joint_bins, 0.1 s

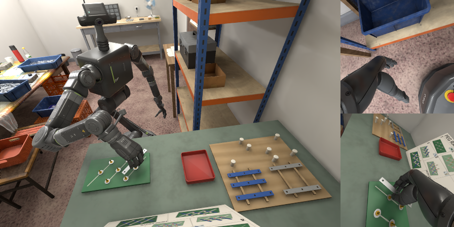R joints 17 65 5 111 59 -80 19, 456 -438 912, 0 0 -100, 100 -4 0, 12, tips 15 31 125, 21 60 126, 4 57 126, -13 55 122, -27 54 110. L joints -1 42 -62 47 56 -7 65, 102 400 347, -26 -48 -84, -57 -62 53, 96, tips 15 12 123, 21 -106 124, 4 -106 125, -13 -107 122, -28 -104 102. Torso joints 239. Base. Camera 766 -710 1472, -33 69 -65, 92 39 -6

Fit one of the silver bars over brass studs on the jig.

120 127 133 128 128 132 125 0 128 128 128 128 128 128 128 128 128 128 128 128 128 128 128 128 128 128 128 128 128 128 255 128 128 128 128 128 128 128 128 128 128 128 128 128 128 128 128 128 128 128
